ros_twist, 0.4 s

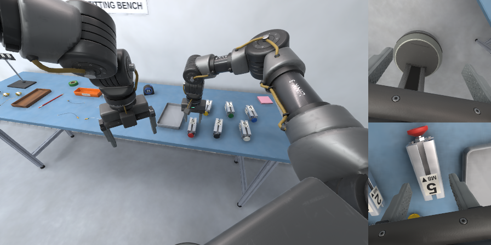R 611 -321 881, 6 -4 -100, 57 82 0, 60. L 456 -30 1061, 0 0 -100, 0 -100 0, 110. Camera 124 -36 1397, 65 -31 -69, -43 -90 0

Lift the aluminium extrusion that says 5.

right_twist: {linear: {x: 0.002, y: 0.000, z: -0.093}, angular: {x: 0.00, y: 0.00, z: 0.00}}
right_gripper: {position: 0.060}
left_twist: {linear: {x: 0.000, y: 0.000, z: 0.000}, angular: {x: 0.00, y: 0.00, z: 0.00}}
left_gripper: {position: 0.110}
